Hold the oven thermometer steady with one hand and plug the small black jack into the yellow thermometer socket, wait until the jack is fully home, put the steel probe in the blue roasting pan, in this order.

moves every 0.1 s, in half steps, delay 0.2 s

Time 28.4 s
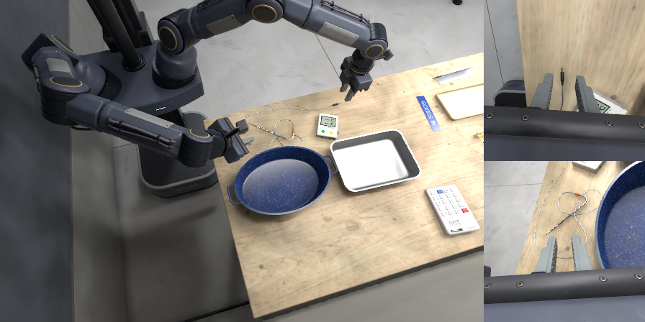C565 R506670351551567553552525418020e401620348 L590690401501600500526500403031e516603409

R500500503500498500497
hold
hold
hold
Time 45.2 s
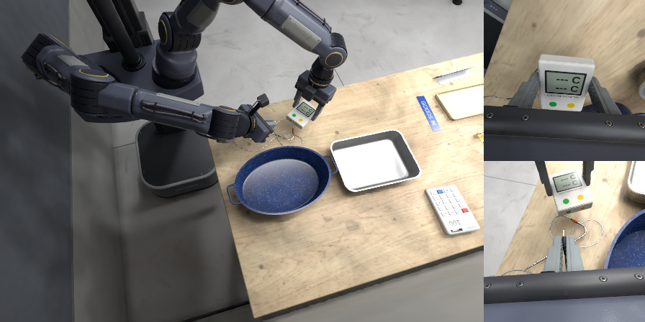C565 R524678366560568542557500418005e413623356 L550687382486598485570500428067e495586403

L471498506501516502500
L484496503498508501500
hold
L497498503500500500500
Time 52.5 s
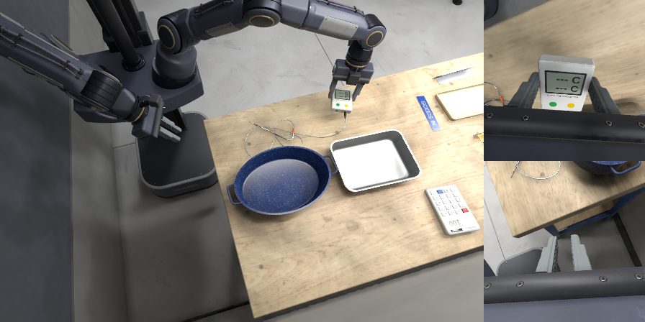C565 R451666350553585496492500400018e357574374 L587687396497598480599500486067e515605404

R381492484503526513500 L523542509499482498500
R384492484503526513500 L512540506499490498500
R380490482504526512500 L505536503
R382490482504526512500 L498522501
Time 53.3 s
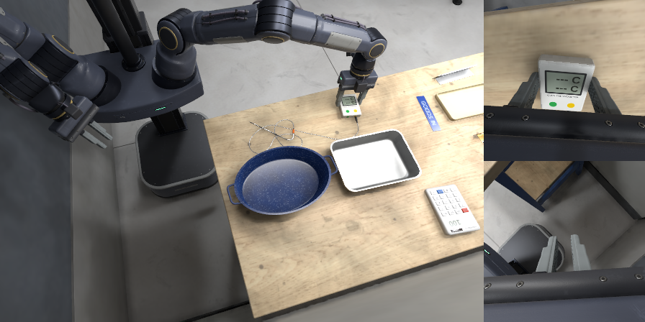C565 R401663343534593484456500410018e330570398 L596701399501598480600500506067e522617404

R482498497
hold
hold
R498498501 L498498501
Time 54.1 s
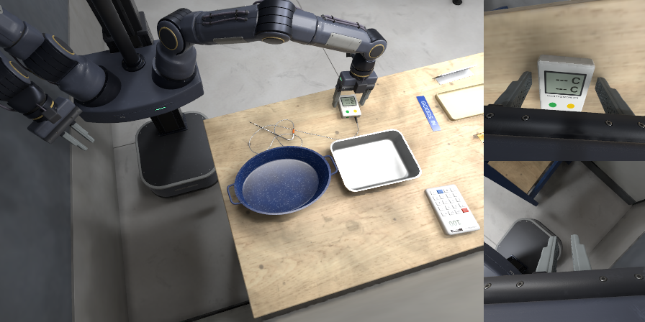C565 R392663342530594482450500414018e327570402 L596701399501598479600500506090e522617405

hold
R498500501
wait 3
L498486501
L497474500
L494460499502506499500
L487452497503512500495
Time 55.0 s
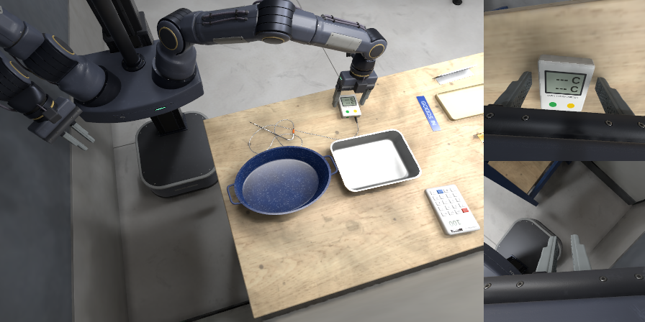C565 R392663342530594482450500414018e327570402 L596701399501598479600500506090e522617405

L482452494503522500500
L477452491503530500491
L474456490503536500500
L473458489503538500487
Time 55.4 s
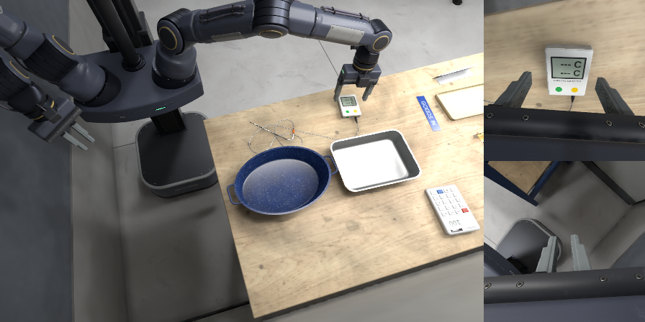C565 R392663342530594482450500414018e327570402 L595693399500598481600500500090e520612405

L470462488503538500500
L469468487504538499496
L466476484504538499500
L462484482502538499497
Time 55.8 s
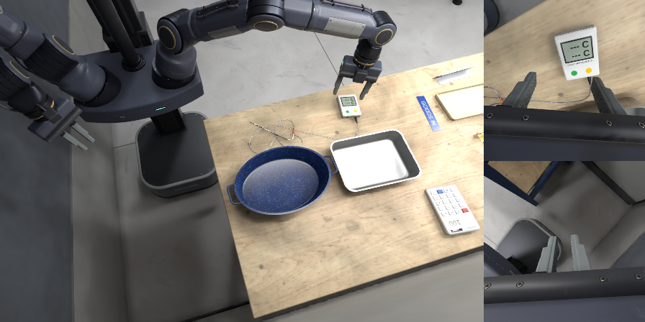C565 R392663342530594482450500414018e327570402 L590684396496598483596500474077e516606405

L459492482502536499500e473476483
L456498481503538497496
R497500500 L455500480503538497500
L455498480503538497496
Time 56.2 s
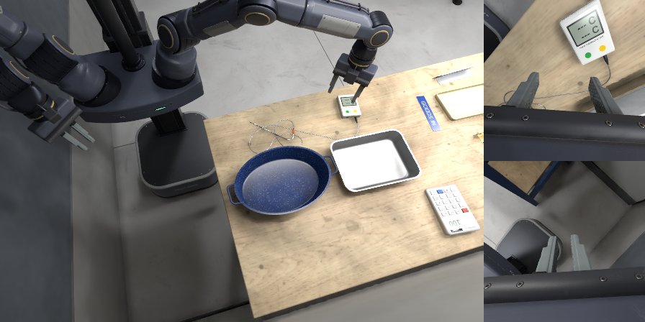C565 R392663342530594482450500414018e327570402 L582680392492599488584500445070e511601402

R498498501 L455498480503538497500
L457500479503536497496
L457500479503538497500
L457498479503538497496
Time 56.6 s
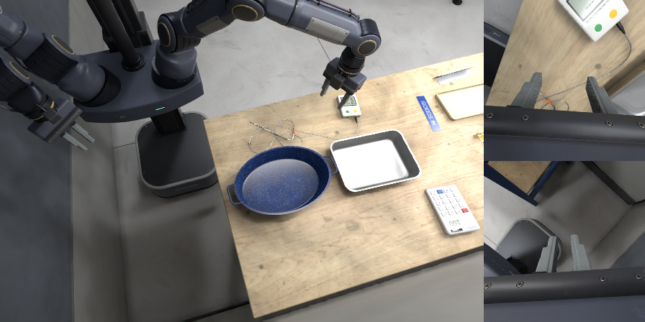C565 R392663342530594483450500414018e327570402 L573680388491599492565500424062e504595400

L455498480502538499500
L455500480502538499496
L458500480502538496500
L458498477502538496496
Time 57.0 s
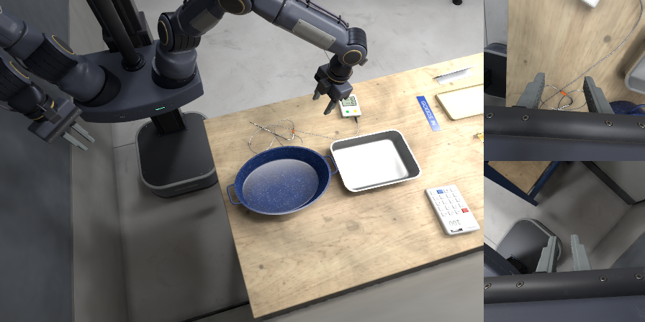C565 R392663342530594482450500414018e327570402 L565681384492600496544500410054e498590400

L457498479500536497500
L457500479500538497496
L458500480500538497500
L458498480500538497497
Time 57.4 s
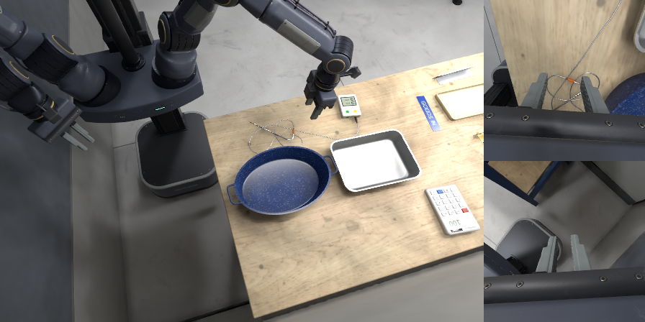C565 R392663342530594482450500414018e327570402 L555681378494600499514500401046e493585401

L460500479500538497500
L458500477499538496496
L455500477499538496500
L457498479499538496496
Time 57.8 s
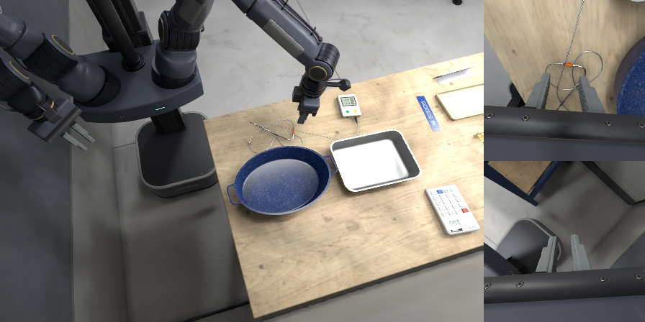C565 R392663342530594482450500414018e327570402 L546681374496600501486501401039e488582403

L460498479499536498500
L464500481499534498500
L473500486499526498500
L481498492499516498500
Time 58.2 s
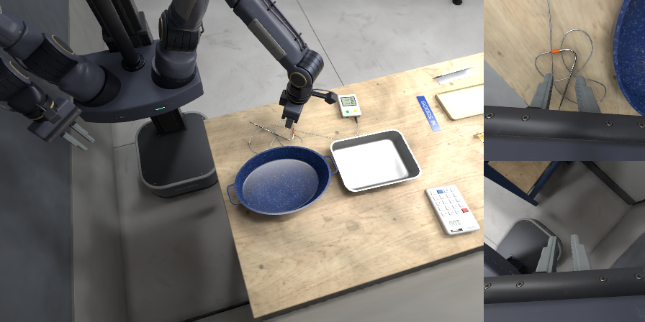C565 R392663342530594482450500414018e327570402 L538681370499600501462501407031e485578405

L490498498
hold
L498500501500500500500
hold
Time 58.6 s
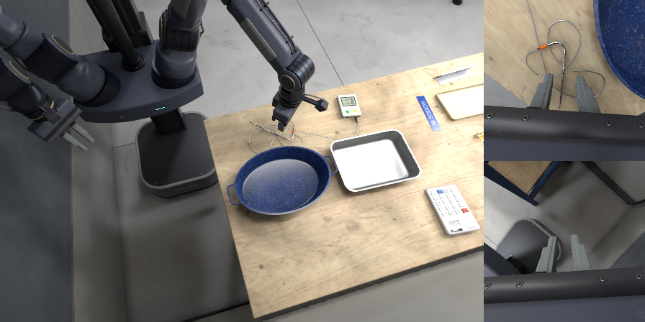C565 R392663342530594482450500414018e327570402 L533681367500600500447500415031e483577407

L498498501
hold
hold
L500498503
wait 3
L495508504500500500497e495502491
L488516507500500500493
L480530514
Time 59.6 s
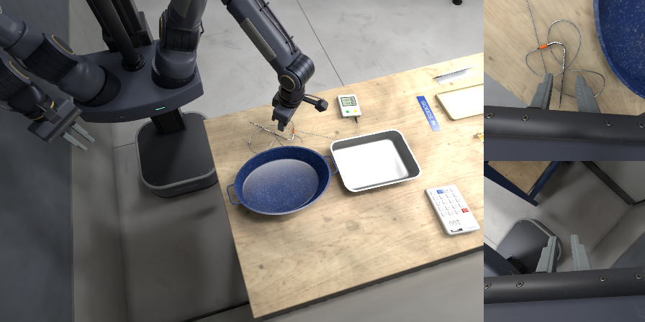C565 R392663342530594482450500414018e327570402 L533681367500600500447500415031e483577407

L474540516500500500487
L470550520
L468552518
L473550517
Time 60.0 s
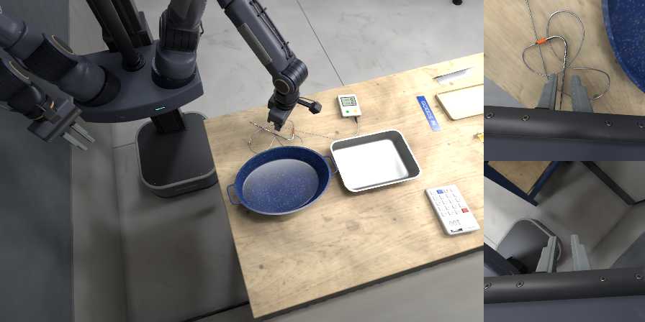C565 R392663342530594482450500414018e327570402 L530688369500600501447501415018e483578405

L479542515
L488532510
L494524505498500501497
L497514503
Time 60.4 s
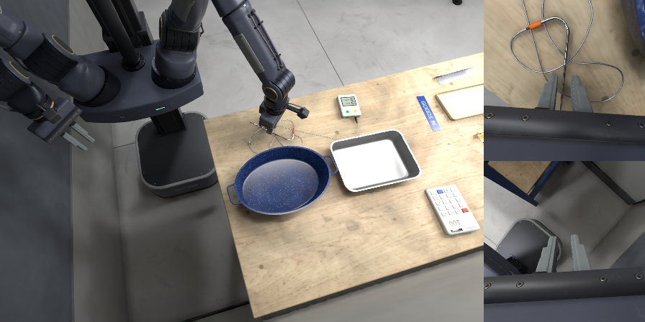C565 R392663342530594482450500414018e327570402 L524698372500600501447501415018e484580402

L498508501
hold
L498500501
L500498503499500498485
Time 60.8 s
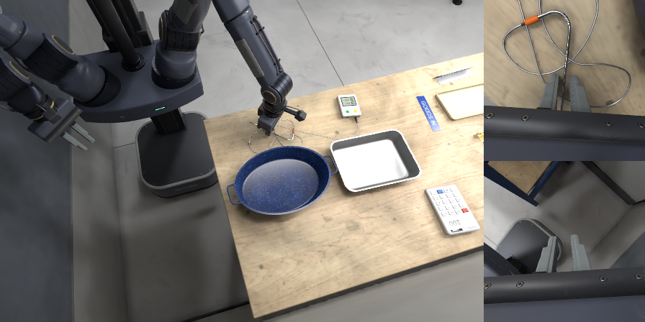C565 R392663342530594482450500414018e327570402 L524702373499600500447500415015e485581400

hold
hold
hold
hold
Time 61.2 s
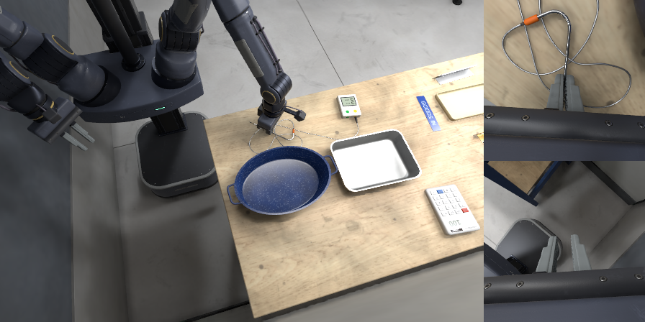C565 R392663342530594482450500414018e327570402 L524703373500600500447500415002e485581401

hold
L503494497
L512492493
L524488485
L538486480
L547480475500498500500
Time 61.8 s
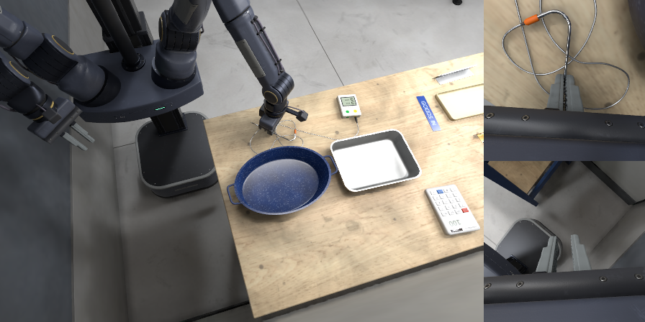C565 R392663342530594482450500414018e327570402 L525702372500600500447500415002e486581400

L547474472500494500500
L535456479500486500500
L520440484500480500500
L507426477499476498500
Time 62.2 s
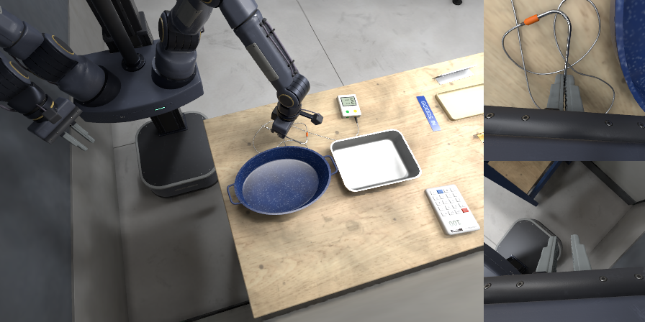C565 R392663342530594482450500414018e327570402 L535697366500600500450500413002e488584398

L497420464500472500500
L490434441500470500500
L488456422502470499500
L484476405500468500500
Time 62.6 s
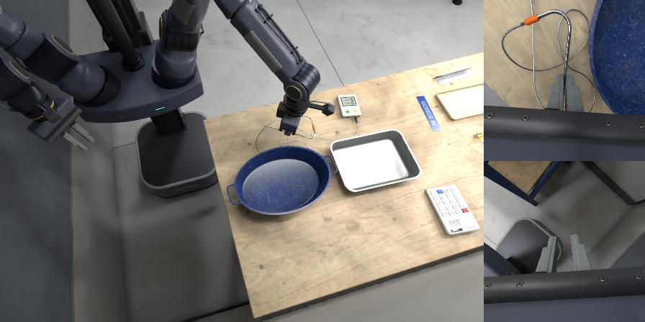C565 R392663342530594482450500414018e327570402 L536682359500600500467500405002e484581400

L483490397500468500500
L482498396500470500500
L481502394499470498500e487556428
L483510400497472500500e491562432
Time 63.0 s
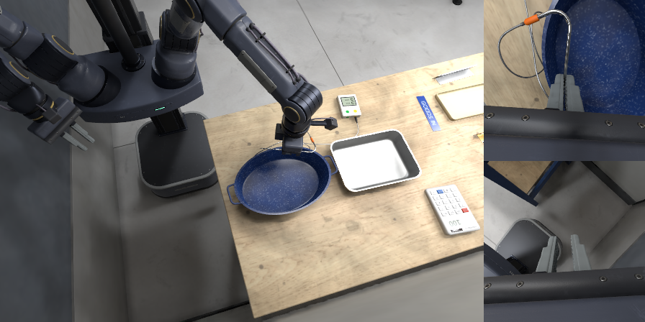C565 R392663342530594482450500414018e327570402 L533677339500600501490501400002e480586389

L485518409497474500500e498564440
L491518435498480501500e504552458
L491514458498486501500e506536472
L498508481
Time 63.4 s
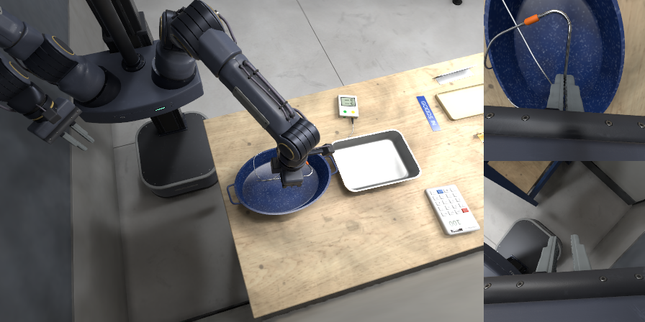C565 R392663342530594482450500414018e327570402 L529680319500600500510500401002e478598375

L499502496499498498500
hold
hold
L504504505
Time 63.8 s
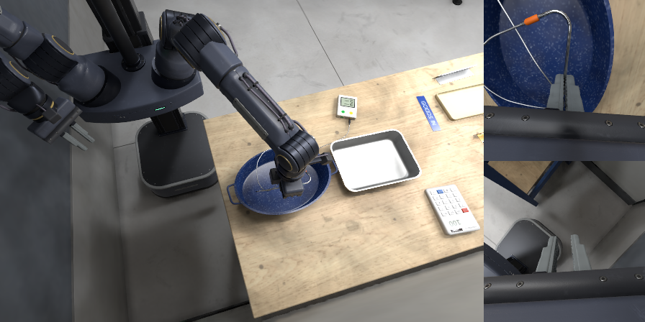C565 R392663342530594482450500414018e327570402 L528682314500600500515500401002e479603372

L509512508
L516524513
L523532515
L521542514
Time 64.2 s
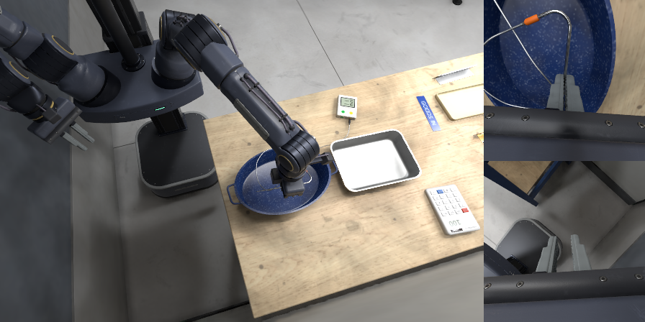C565 R392663342530594482450500414018e327570402 L530684315500600500515500401002e479603372

L517548512
L509546508
L504542505
L498532501
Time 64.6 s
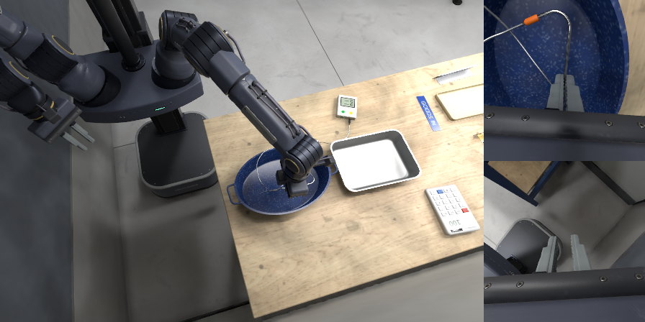C565 R392663342530594482450500414018e327570402 L534693318500600500515500401002e482607371

L498522501
L500514503
L500508503
L498502501
